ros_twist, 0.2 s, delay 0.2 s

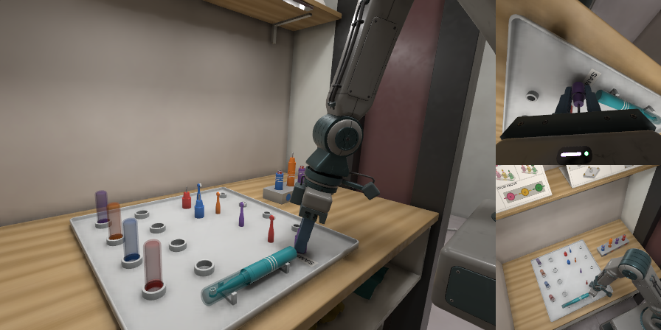R 391 222 28, 18 12 -98, -56 83 0, 24. Base. Camera 102 627 284, 73 -65 -21, -66 -75 3

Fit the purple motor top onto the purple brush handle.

twist: {linear: {x: 0.116, y: -0.145, z: 0.105}, angular: {x: -0.01, y: 0.03, z: -0.09}}
gripper: {position: 0.000}
cmd_vel: {linear: {x: 0.000, y: 0.000}, angular: {z: 0.00}}
